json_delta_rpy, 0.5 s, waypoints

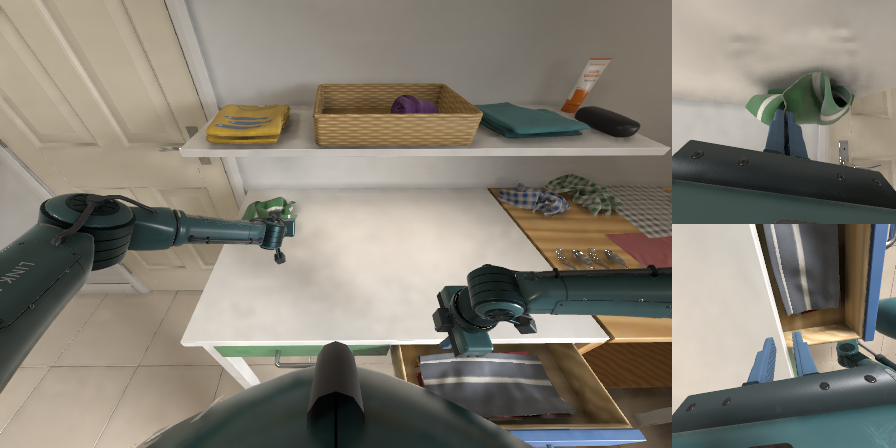R 317 -225 894, 11 0 -99, -99 -1 -11, 24. L 675 187 887, 81 16 -57, -9 99 14, 3. Base. Head 0 43. Camera 112 0 1405, 73 0 -68, 0 -100 0

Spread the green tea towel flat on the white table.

{"right": {"position": {"x": -0.3, "y": 0.0, "z": 0.3}}, "left": {"position": {"x": -79.3, "y": -38.4, "z": 56.9}, "rotation": {"roll": -4.1, "pitch": 1.5, "yaw": 0.4}, "grip": 0.00}, "base": {"forward": 0.0, "left": 0.1, "turn_left": 0.0}, "head": {"pan": 0.1, "tilt": -0.2}}
